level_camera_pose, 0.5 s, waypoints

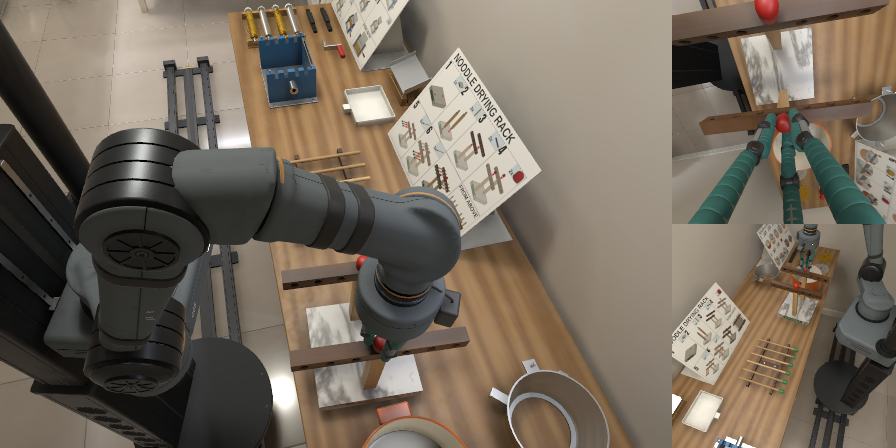R 91 642 237, 0 100 1, 72 -1 70, 24. Base. Camera 900, 3 82 58, 100 -3 0
R523660309500600501572499570024 B500500500

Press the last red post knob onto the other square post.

R523662309501600501572499570000
